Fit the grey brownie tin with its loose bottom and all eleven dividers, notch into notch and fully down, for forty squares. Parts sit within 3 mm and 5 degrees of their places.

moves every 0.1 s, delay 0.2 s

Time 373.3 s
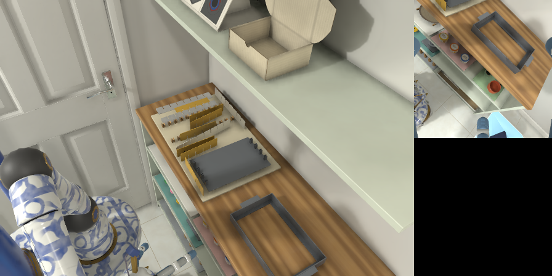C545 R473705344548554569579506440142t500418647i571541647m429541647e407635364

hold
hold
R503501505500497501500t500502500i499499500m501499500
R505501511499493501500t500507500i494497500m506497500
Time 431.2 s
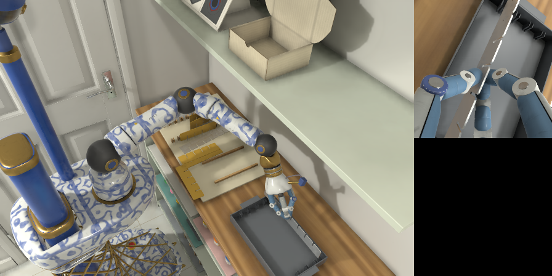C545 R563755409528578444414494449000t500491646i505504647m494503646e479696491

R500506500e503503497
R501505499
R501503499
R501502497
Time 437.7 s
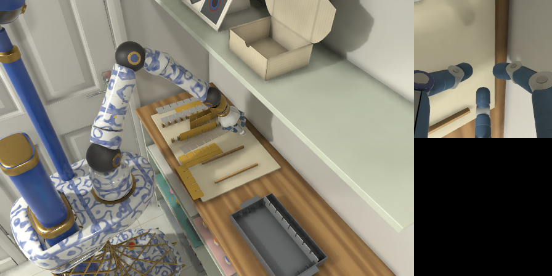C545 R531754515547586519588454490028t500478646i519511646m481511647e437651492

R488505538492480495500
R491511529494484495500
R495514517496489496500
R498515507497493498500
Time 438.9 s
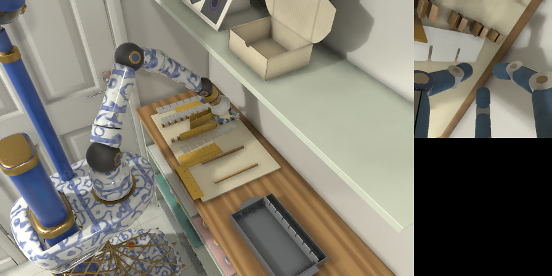C545 R524761538547586522576448539028t500478646i519511646m481511647e435657501

R500512499
R500509500
R500507500
R500505500
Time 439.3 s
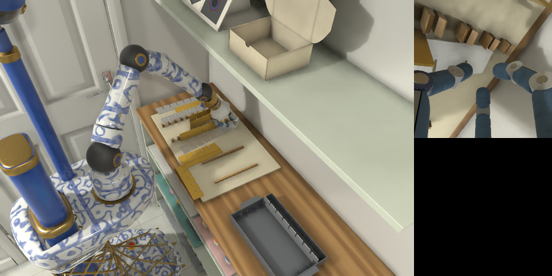C545 R524768538547586522576448539028t500478646i519511646m481511647e439659502

hold
Rt500499501
hold
Rt500498501
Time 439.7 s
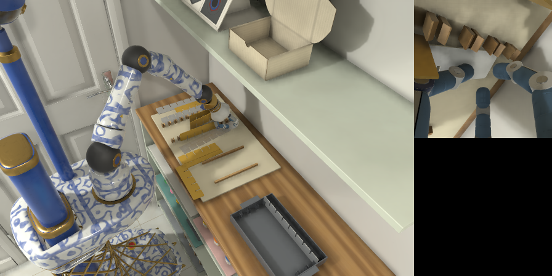C545 R524770538547586522576448539026t500480646i519511646m481511647e440660502

R501501500t500497501
R506501498t500496502
R511501497
R515501495t500496502
R517501495t500496502
R521502494
R523501494t500496501
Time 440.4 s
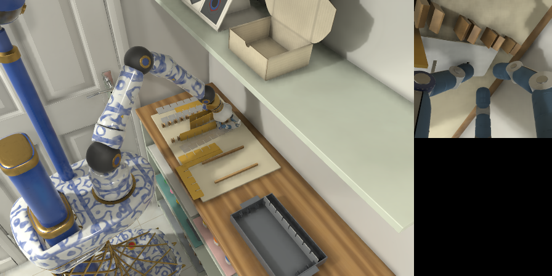C545 R527770537546586522577449539027t500479646i519511646m481511647e442661501

R523502493
R523502493
R522502494
R521502494
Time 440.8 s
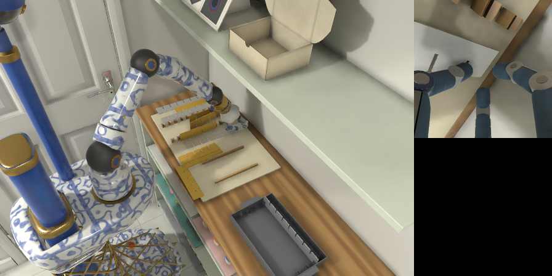C545 R535770535546586522577449539027t500478646i519511646m481511647e448663500

R518502495
R515501496
R510499497t500497502
R505496499
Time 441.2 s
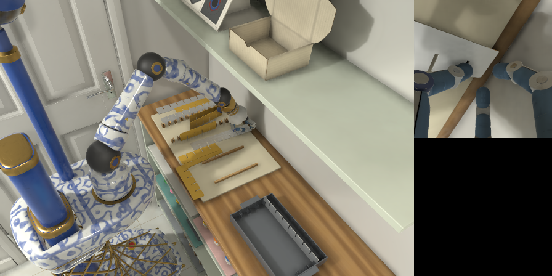C545 R543770532546586522577449538028t500478646i519511646m481511647e452666499

R502491499e496498501
R501486500t500501500e493495501
R500480500t500502499e491492500
R499477501t500503498e490491499
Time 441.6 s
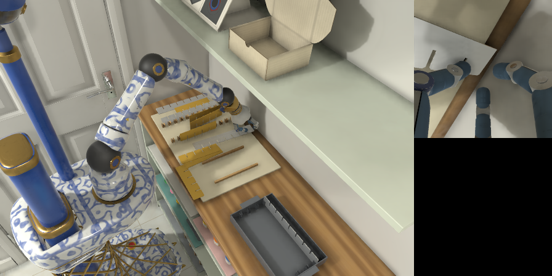C545 R545768532546586522577449539030t500475648i519511646m481511647e453666499

R500484500t500502499e493495499
Re497498500
hold
hold
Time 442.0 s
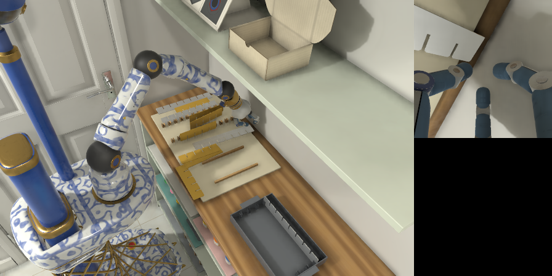C545 R545760532547586522577448539028t500478647i519511646m481511647e449663499

R499492500499500502500
R498485500498500504500
R489481497496500508500
R478482492494501512500
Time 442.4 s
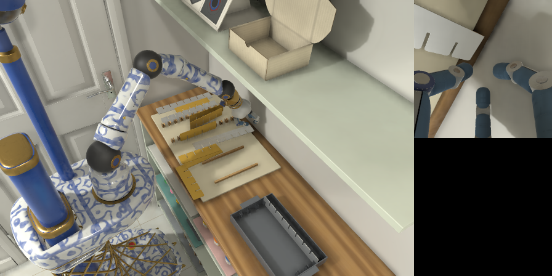C545 R545759532546586522577449539028t500478647i519511646m481511647e449663499

R469487488493501515500
R465495486493501515500
R470500488494501513500e491497501
R477500491496501509500e493499502
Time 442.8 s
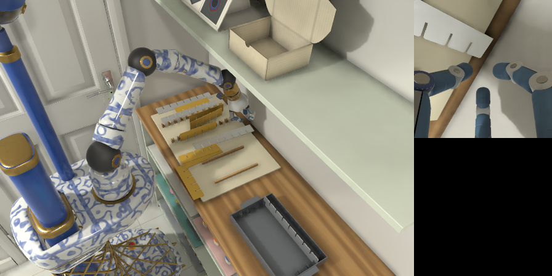C545 R537752529533593515584464541028t500478647i519511646m481511647e445661500

R487501495498501505500
hold
hold
hold
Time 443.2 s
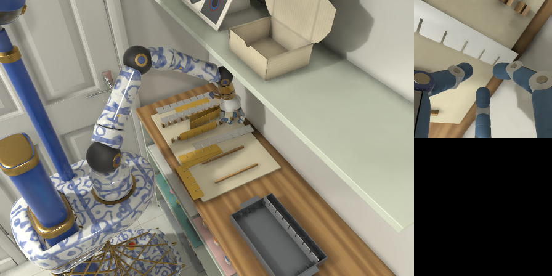C545 R527752525521597509588477542028t500478647i519511646m481511647e441659500

Rt500497501i503502501m497501501
Rt500483505i515509505m485509505
Rt500463505i534519505m466519505
Rt500452500i544526500m456526500
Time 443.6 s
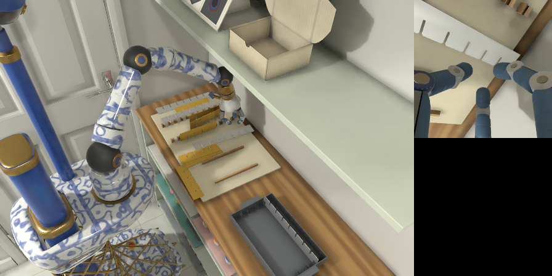C545 R527752525520598509588478541031t500476647i520512647m480512647e441659500

Rt500458495i538522495m462522495
hold
Rt500488496
Rt500496499
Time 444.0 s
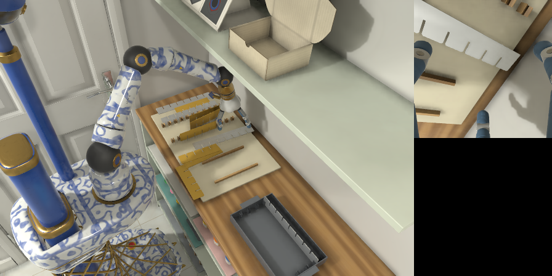C545 R527753525520598509588478541134t500425649i565538649m435538649e441659500

hold
hold
hold
R499499500500500501500t500507500i495497500m505497500
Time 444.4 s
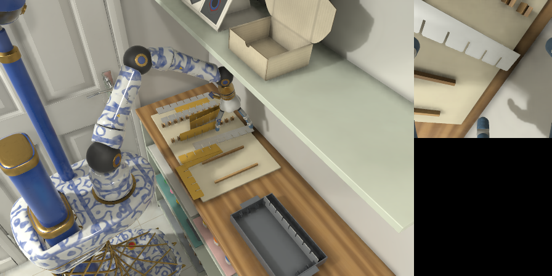C545 R527753525520598509588478541142t500418647i570541647m429541647e441659500

R498499499t500512500i490494500m510494500
R497500499499500501500t500511500i490494500m510494500
R496500498499500502500t500509500i490494500m509495500
R495500498499500502500t500506500i490494500m509495500
R494500498499500502500t500505500i490494500m509494500
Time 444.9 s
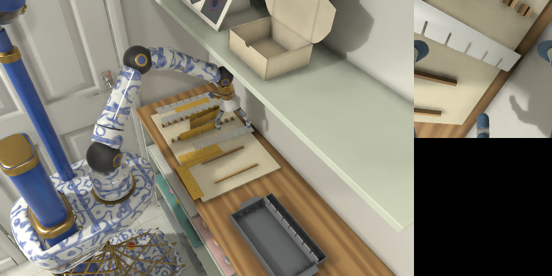C545 R526752524519598508589479541126t500429647i561536647m438536647e441659500

R493500498499500503500t500505500i490494500m509495500
R493500497499500503500t500507500i490494500m509495500
R493499497498500503500t500508500i490494500m510495500
R492499497498500504500t500508499i490494498m510494499
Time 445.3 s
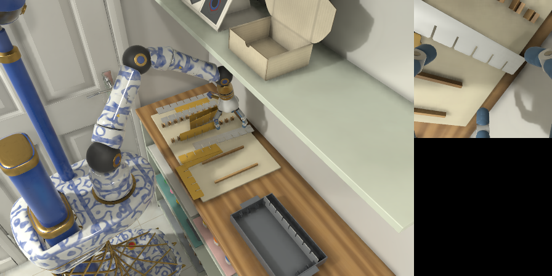C545 R523753524516599507589483542104t500436647i550529647m449529647e441659500

R492500497498500504500t500508500i490494494m510494497
R491500496498501505500t500509500i490494490m510494492
R490500496498501505500t500509500i495497494m506496494
R490500497498500505500t500510497i497498495m504497494
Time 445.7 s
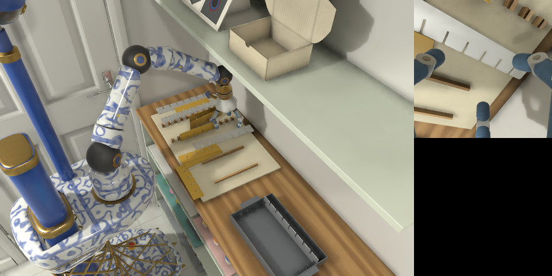C545 R520752522511599504590488542079t500446647i537521645m460523646e441659500

R490501496497500506500t500511492m503498496
R490502496497501506500t500510494i496498498m504498498
R491505496498501506500t500511500i487493495m514492493
R492506497498500505500t500501498i500501500m500500499
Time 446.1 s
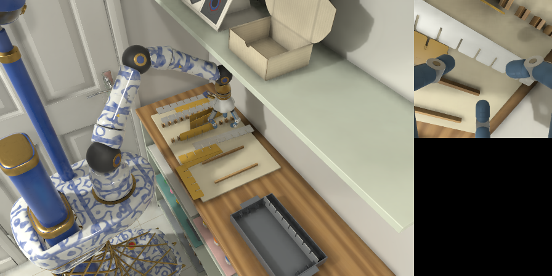C545 R516753520503600501591496541059t500459644i531518637m468518638e441659500

R494508497498500505500t500503497i499500500m501500500
R495509498498500505500t500499494i506503501m494504501
R497510499498500504500t500499497i504502501m496503501
R498509500499500503500
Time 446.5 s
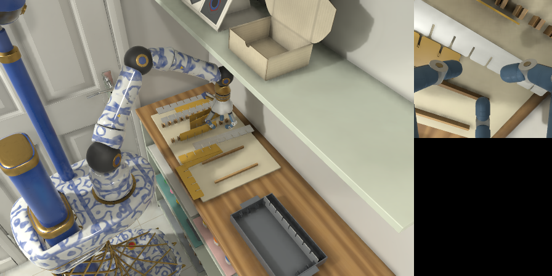C545 R512755519496600498591505541048t500466640i526516635m473515636e442660500

R499508500499500502500m498501501
R500507499
R500507500
R500506500
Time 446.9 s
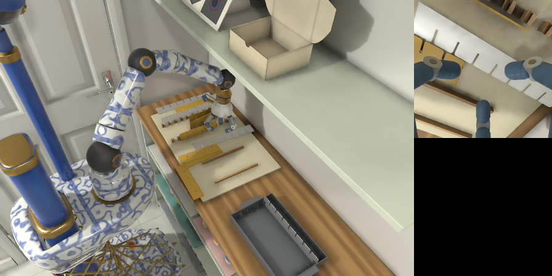C545 R511759519491600496591510540054t500465637i530517636m470518636e445663502

R500505500
R500504500
R500504500
R500503500
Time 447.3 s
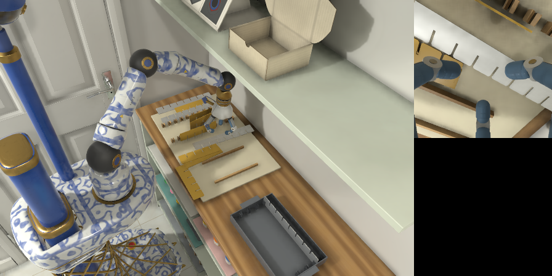C545 R511761519491599496591510540054t500465637i530517636m469518637e445664502

hold
hold
hold
R499508500
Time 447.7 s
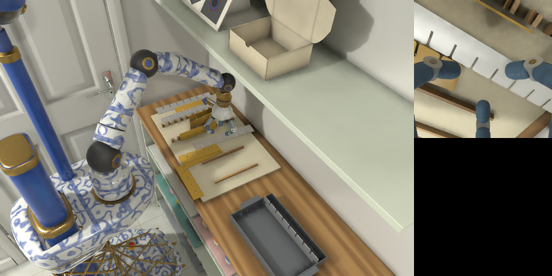C545 R511763519491599496591510540054t500465637i530517636m469518637e446665503

R498516500
R498520500e502510507
R499519500
R500515500
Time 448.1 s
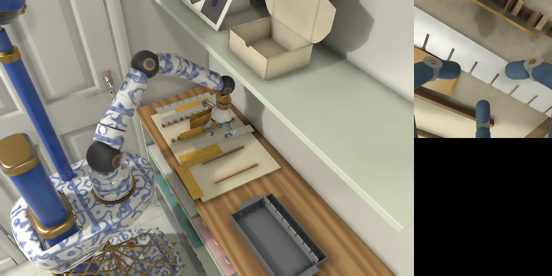C545 R511767519491599496591510541054t500465637i530517636m469518637e446666503

R500512499
R500508500
R500506500
R500504500
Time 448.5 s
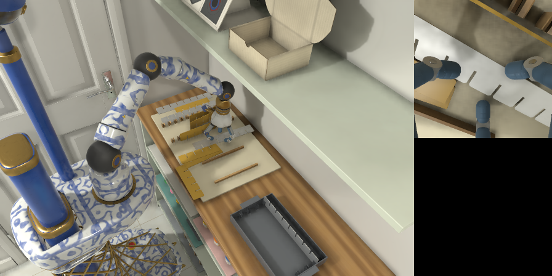C545 R510773519491599496591510541054t500465637i530517636m469518637e447669505

R500504500
hold
hold
hold
Rt500502498i499500500m501500500
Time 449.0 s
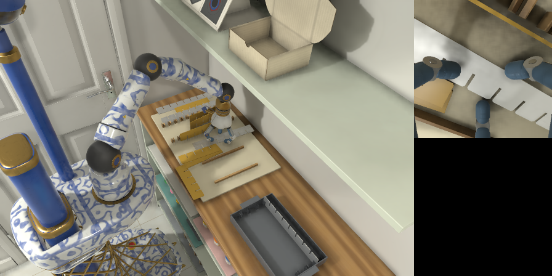C545 R511774519491600496591510541054t500465637i530517636m469517636e448670506

Rt500504497i496498498m505498498
Rt500505497i495497498m506497498
R499503500
R500503499
R499504499
hold
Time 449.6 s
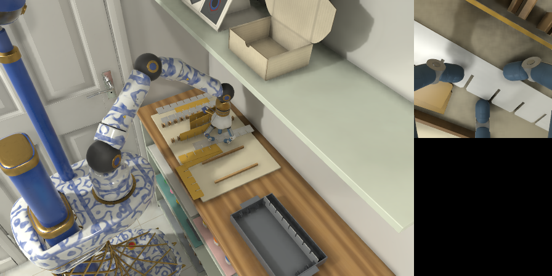C545 R511775519491600496591509541048t500470633i529516635m472516635e448670506

R499504499
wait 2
R499502499
R499499499
R499497499
R499494500
R500491500i496499499
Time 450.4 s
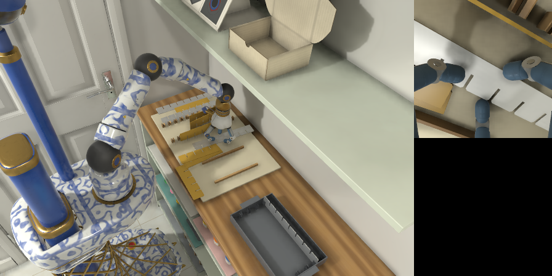C545 R511775519491600496591510541047t500470633i529515635m472515635e448670506

R500490500
R500490500
R500489500
R500487500
